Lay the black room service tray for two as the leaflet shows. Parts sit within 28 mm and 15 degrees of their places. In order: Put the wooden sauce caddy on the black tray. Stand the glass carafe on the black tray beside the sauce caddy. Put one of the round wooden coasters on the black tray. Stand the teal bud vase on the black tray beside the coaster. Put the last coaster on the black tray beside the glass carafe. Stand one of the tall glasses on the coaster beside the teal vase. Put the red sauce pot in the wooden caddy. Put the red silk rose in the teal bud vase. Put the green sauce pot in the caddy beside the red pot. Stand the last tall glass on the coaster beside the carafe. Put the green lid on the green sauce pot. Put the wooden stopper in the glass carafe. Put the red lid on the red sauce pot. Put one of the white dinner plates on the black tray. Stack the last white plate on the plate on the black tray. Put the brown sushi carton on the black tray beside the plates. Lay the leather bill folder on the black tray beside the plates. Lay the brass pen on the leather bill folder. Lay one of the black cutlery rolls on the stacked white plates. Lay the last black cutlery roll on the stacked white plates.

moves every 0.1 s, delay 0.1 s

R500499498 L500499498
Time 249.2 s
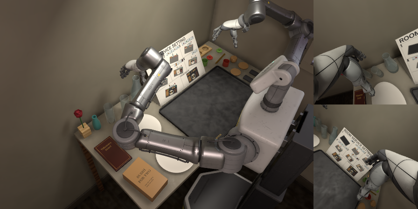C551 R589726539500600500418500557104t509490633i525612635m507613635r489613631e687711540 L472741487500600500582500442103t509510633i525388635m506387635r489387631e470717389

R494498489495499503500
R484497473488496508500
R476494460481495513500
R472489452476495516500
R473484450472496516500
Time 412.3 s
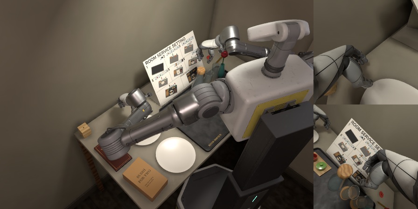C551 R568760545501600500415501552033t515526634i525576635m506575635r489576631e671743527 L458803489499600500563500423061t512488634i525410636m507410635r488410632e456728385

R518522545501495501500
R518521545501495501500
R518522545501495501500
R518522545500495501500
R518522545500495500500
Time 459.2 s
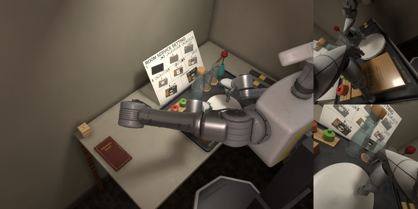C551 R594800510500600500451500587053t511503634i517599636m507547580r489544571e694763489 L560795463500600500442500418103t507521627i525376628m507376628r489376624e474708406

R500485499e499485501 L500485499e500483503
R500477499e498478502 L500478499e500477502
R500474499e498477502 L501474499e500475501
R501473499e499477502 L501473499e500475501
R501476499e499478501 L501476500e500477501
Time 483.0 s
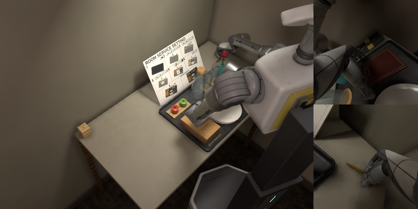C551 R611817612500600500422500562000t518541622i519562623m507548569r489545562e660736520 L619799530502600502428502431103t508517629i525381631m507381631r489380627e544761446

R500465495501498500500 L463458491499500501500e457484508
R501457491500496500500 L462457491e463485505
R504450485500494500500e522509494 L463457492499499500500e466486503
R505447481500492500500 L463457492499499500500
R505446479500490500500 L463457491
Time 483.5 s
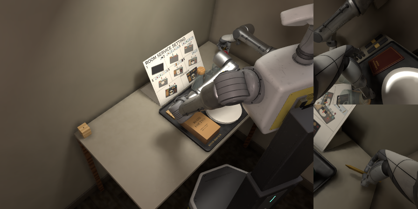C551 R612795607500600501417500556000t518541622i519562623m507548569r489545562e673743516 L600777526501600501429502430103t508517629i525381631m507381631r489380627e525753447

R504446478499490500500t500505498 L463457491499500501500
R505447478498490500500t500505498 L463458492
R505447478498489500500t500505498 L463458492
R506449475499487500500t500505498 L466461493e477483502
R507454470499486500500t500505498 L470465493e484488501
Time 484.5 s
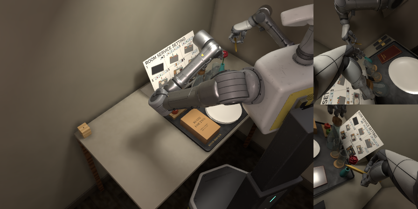C551 R620760576500600502400500508000t518541622i519562623m507548569r489545562e694742513 L573746520500600500429500429103t508517629i525381631m507381631r489380627e504740447

R511516459499480500500t500505498
R511525459499480500500t500505498e513512481 L500499499
R510534459499480500500t499505498
R509539460499481500500t499505498
R509540461499482500500t499505498
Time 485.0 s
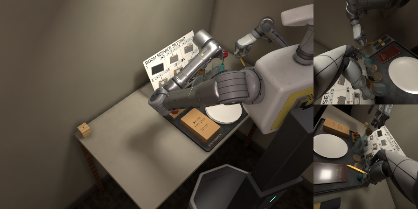C551 R625774556500600501404501473000t518541622i519562623m507548569r489545562e703749502 L573746520500600500429500429103t508517629i525381631m507381631r489380627e504740447

R509540462499482500500t499505498
R510541462499481500500t499505498
R510541462499482500500t499505498
R510540462499482500500t499505498e506509481
R509536463500482500500t499505498
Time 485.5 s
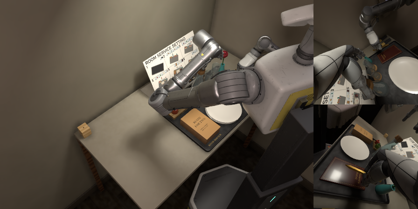C551 R630796536500600500417500444000t518541622i519562623m507548569r489545562e709753491 L573746521500600500429500429103t508517629i525381631m507381631r489380627e504740447

R508532466500484500500t499505498
R505529478500490499500t499505498
R502529490t499505498
R500524498500499500500t499505498
R500518499t499505498
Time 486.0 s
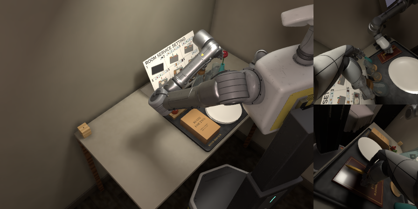C551 R632812527500600500427500431000t518541622i519562623m507548569r489545562e709756486 L573746521500600500429500429103t508517629i525381631m507381631r489380627e504740447

R500509499t499505498
Rt499505498
Rt499505498
Rt499505498
Rt499505498
R500500499t499505498
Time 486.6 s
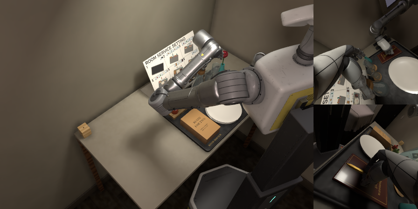C551 R632814527500600501427500431000t518541622i519562623m507548569r489545562e709756486 L573746521500600500429500429103t508517629i525381631m507381631r489380627e504740447

R500500500t499505498
R501501500t499505498
Rt499505499
Rt499504499
Rt499504499
Rt499504499
Rt499502499i500498499
R500503499t500500501i500499500
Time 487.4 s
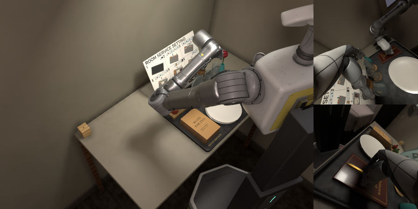C551 R632814527500600501427500431000t518541622i519562623m507548569r489545562e709756486 L573746520500600500429500429103t508517629i525381631m507381631r489380627e504740447

Rt500499500i500501500
Rt500499500
R501502500t500499499i500502500
Rt500499500
R501494499t499495500i499505500m500500501
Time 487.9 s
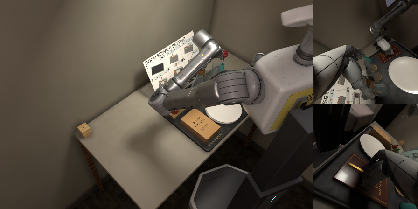C551 R632815527500600500427500431001t518539622i519564622m507548569r489545562e709756486 L573746521500600500429500429103t508517629i525381631m507381631r489380627e504740447

R500482499t499491500i499508501m500499505r500499504
R505476504t499492500i499507501m500499507r500499506
R514479512500499500500t499496500i499502501m500499508r500498507e506492510
R520486517500498500500r500499505e506491512
R520489519500498500500m500500503
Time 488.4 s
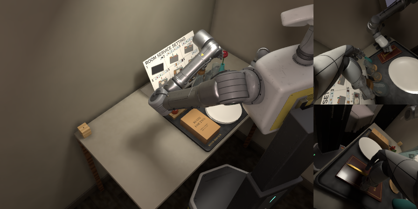C551 R637806531500600501428500430011t517531622i518571624m507546578r489543570e712753489 L573746520500600500429500429103t508517629i525381631m507381631r489380627e504740447

R516492514i500499500
R508496506m500501501r500500501
hold
hold
hold
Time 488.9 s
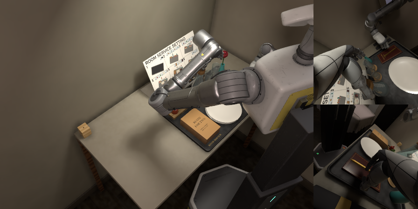C551 R641805535500600501429501430011t517531622i518570624m507547580r489543571e714751491 L573746521500600500429500429103t508517629i525381631m507381631r489380627e504740447

hold
Rt500500501i500501501m500500501
Rt498493507i499511508m499500512r500499505
Rt495478512i501525512m498515537r499501526
Rt493465510i504535509m498543550r498529554
Rt494468504i504527503m499556541r498559553
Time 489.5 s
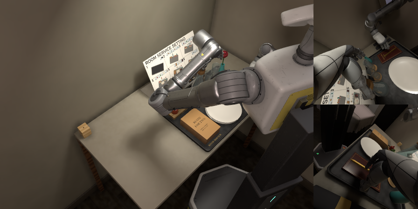C551 R641805535500600501429501430051t512511634i519596636m505561617r488545601e714751491 L573746521500600500429500429103t508517629i525381631m507381631r489380627e504740447

Ri506516499m501545517r501560531
Rt499491498i504506499m502528503r501538506
Rr501518498
Ri501501500r500511499
R500499500500501500500t501504501i501497501m500495500r500498500
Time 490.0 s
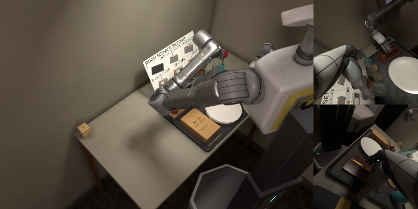C551 R641805535500600501429501430104t509490633i524612635m507612635r488610631e714751491 L573746521500600500429500429103t508517629i525381631m507381631r489380627e504740447

R501500501499507500500t501508501i500493501m500490500r500490500
R503500501499513499500t502511501i500491500m500488500r500489500
R504499501500517499500t502511500i500492499m500489500r500491500
R504499502500519499500t502510500m500489500r500491500
R504499503499520500500t502510500i500496499m500489500r500490500
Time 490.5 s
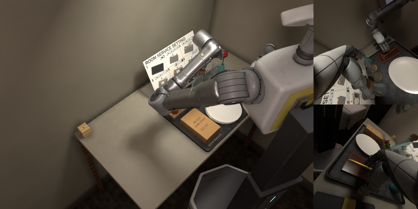C551 R643805536501600499415501448077t511505634i525600635m507596635r488596632e716753486 L573746521500600500429500429103t508517629i525381631m507381631r489380627e504740447

R503500503499520500500t502510500i500493500m500489500r500489500
R503500502500520500500t502511500i500490500m500489500r500489500e500508481
R504500502500520499500t502510500i500489500m500495500r500495500
R504499502499520499500t500503500i500489500m500496500r500495500
R504499502499519500500t500502500i500495500m500498500
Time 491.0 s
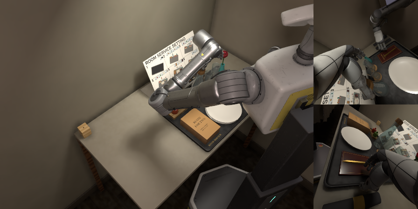C551 R645805538502600496402501482049t513519634i525586635m507583635r488584632e717756476 L573746521500600500429500429103t508517629i525381631m507381631r489380627e504740447

R503499502500519500500t500502500i500495500
R504500503500520500500t500502500i500499500
R504500503500520500500t500499500e492510480
R504499502499520500500t500499500
R504500502499519500500t500504500i500497500m500499500
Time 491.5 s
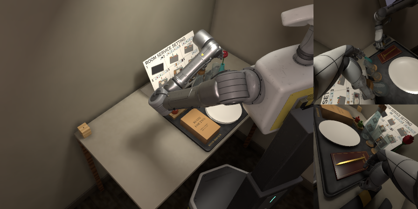C551 R647805540500600494402501518047t513519634i525583635m506581635r489581632e715760466 L573746521500600500429500429103t508517629i525381631m507381631r489380627e504740447

R504499503500519500500t500502500i500498500m500499500
R504500502500520500500t500503500i500498500
R504500502499520500500t500499500m500501500
R504500502499520500500m500501500
R503499502500519500500e480509482
